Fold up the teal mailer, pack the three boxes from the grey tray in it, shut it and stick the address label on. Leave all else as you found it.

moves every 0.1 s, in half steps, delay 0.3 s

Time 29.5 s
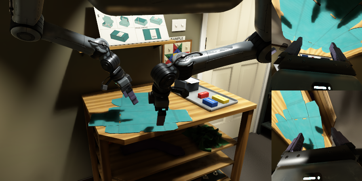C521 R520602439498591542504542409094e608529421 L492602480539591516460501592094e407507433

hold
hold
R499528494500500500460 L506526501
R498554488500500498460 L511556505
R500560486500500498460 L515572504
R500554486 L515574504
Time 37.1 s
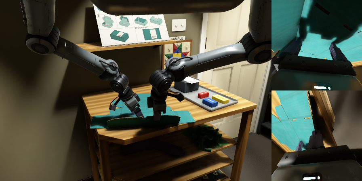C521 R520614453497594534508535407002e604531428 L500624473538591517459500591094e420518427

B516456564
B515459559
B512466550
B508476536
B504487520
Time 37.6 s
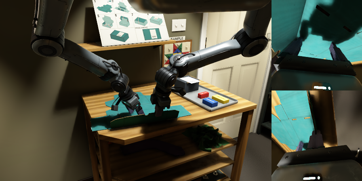C521 R522614463488594533529535411002e610530459 L498624478533591525439500579094e431518414

hold
hold
hold
hold
hold
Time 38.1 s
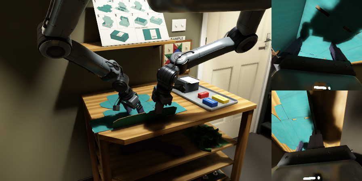C521 R523614467485594531537535414002e610530469 L497624480531591529432500573094e435518411

R500500500500500500500 L500472500
L497440496
L486422486501504508500
L474422469501508518500
L456442446502514530500e453458484
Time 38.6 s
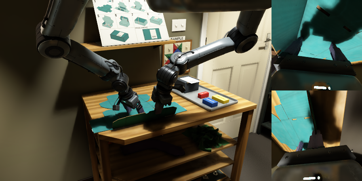C521 R522614467485594532537535414002e610530469 L497619479531591529432500573094e432516410

L439462424504520542500e457460480
L431472413505524548500e462466475
L432478417504524546500
L440498434504520540500
L450522457502514532500
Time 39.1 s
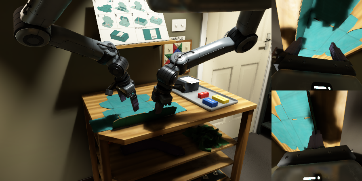C521 R522614467485594532537535414002e610530469 L487604468513595528442484580094e422507406

L468546486501508518500
L482556513
L484536532500500502500e513506520
L484510543e509498523
L489492550e507494523
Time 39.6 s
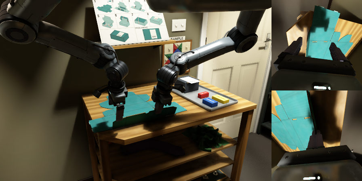C521 R522614467485593532537535414002e610530469 L473606453487594531463466587094e417505401

L497486551
L511484549
L524488545
L539492537
L548498526
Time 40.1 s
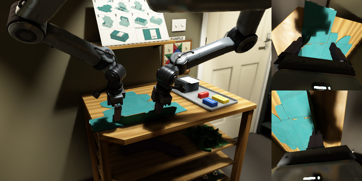C521 R522614468485593532535536414002e610530469 L470609466486594531463466587094e422506408

L552504509
L552508497
L544512484e522514511
L535508475
L523484475
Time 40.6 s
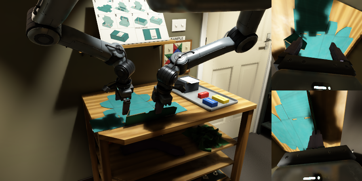C521 R523614467485593532536536414002e610530469 L482608472486594531464466587094e431511415

R500502498 L512460482500504500500
R495502493 L495454507502528498500
R494502483500504500500 L478462533502552498500
R496502484 L465476551504568497500
L460490560506578497500
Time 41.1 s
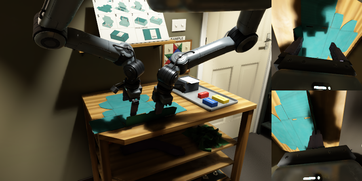C521 R523614467485594531538535414002e610530469 L489605468487594532465465587094e431511415

L447502554506582497500e465444497
R500500500 L437512541506582497500e473454498
L425522525505580495500e479466495
L417530512505576495500
L414534506506574497500
